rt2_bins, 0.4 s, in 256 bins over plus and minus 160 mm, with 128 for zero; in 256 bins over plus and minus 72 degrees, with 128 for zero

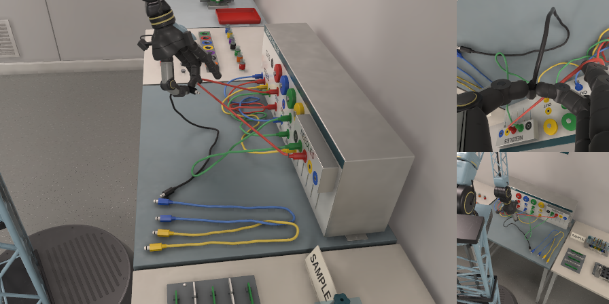R 466 -201 1045, 21 -25 -94, 87 48 7, 8, tips 0 -18 158, 30 82 182, 0 14 160, -30 95 176. Camera 36 -1026 1566, 44 65 -62, 84 -54 3

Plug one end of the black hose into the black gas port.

0 207 166 136 125 123 166 255 128 128 128 128 127 128 128 128 128 128 128 128
